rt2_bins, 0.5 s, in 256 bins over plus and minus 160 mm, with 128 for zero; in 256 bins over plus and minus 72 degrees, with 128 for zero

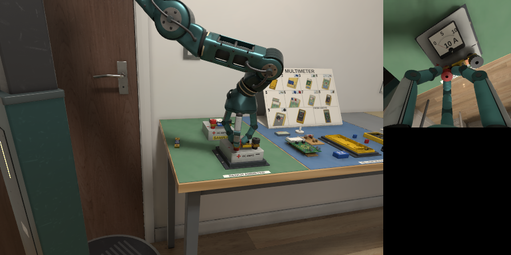R 318 -359 84, 1 0 -100, -14 -99 0, 22, tips 0 -20 152, 17 10 153, -17 10 153. Base. Camera -276 -637 352, 74 58 -34, 62 -78 3

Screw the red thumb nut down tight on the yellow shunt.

0 128 128 128 128 128 57 249 128 139 123 113 119 119 140 121 120 128 128 128
